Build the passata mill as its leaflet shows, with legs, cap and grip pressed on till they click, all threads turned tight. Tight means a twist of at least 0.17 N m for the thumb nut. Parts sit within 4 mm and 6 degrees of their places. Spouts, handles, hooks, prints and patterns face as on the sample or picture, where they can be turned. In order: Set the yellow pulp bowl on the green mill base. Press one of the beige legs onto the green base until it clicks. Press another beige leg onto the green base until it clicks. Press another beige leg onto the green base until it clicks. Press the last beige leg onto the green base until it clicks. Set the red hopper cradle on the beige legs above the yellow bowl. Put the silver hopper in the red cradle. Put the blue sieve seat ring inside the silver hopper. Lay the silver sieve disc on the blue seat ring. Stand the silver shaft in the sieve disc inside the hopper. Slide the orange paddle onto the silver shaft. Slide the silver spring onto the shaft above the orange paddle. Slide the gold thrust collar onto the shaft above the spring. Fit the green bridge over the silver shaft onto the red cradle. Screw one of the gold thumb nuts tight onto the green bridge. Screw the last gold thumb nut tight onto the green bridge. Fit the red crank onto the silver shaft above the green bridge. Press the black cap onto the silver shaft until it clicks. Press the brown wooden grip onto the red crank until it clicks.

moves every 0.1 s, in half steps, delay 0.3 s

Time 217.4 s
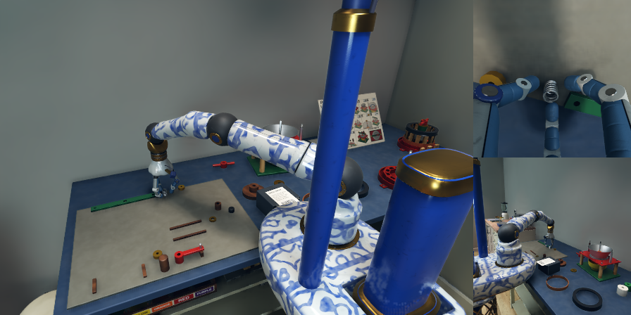C527 R430662494500600500402500478037t500473647i523513647m477513647e493577447

Rt500506500i495497500m505497500
Rt500506500i495497500m505497500
Rt500506500i495497500m505497500
Rt500506500i495497500m505497500
Rt500506500i495497500m506497500
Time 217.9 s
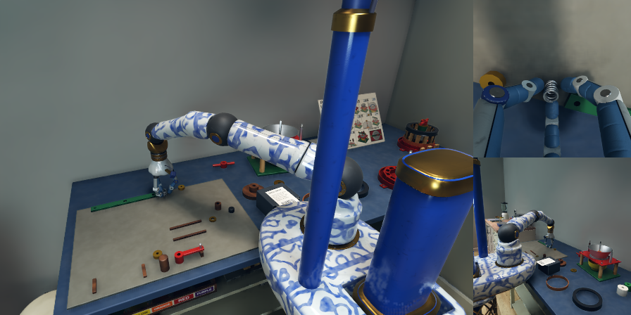C527 R430662494500600500402500479024t500481647i517510647m483510647e493577447

Rt500503499i496498498m504498498
Rt500506496i491495494m509495494
Rt500510494i486492491m514491491
Rt500511494i485492491m515491491
Ri486492492m514492492
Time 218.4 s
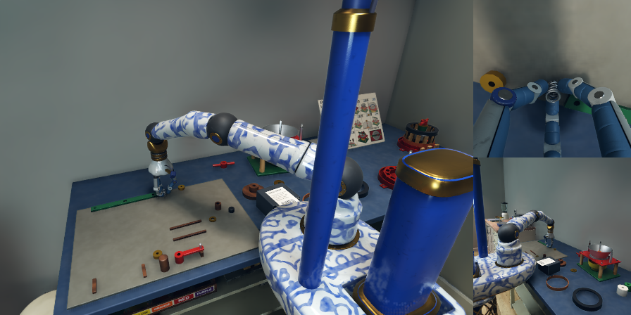C527 R430662494500600500402500479015t500485648i514508648m486508648e493577447

hold
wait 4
R500496500
R500482500
R504466502
R521460511
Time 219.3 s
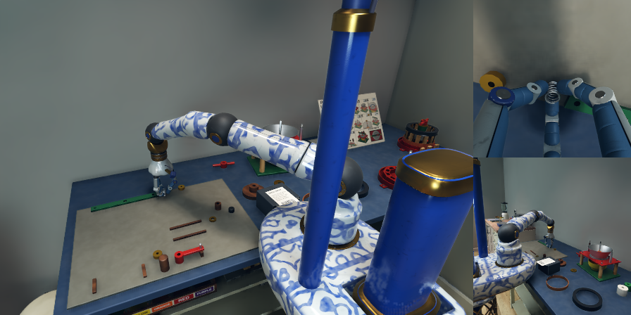C527 R430662494500600500402500479014t500486647i513507646m487507647e493577447

R540458523e514448494
R562452533
R576448541
R583448544
R585452545
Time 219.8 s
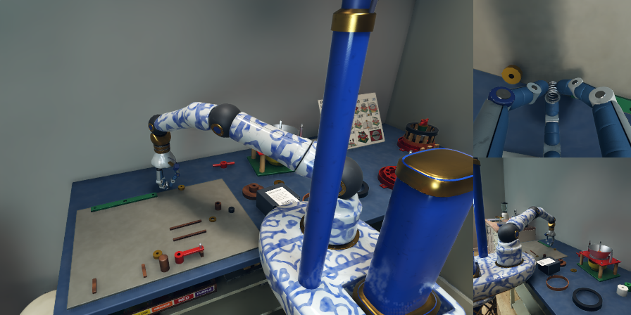C527 R435654497500600500402500479014t500486647i513507646m487507647e495568447

R582454546
R584452547
R586454548
R585456545
R585456545e538470510
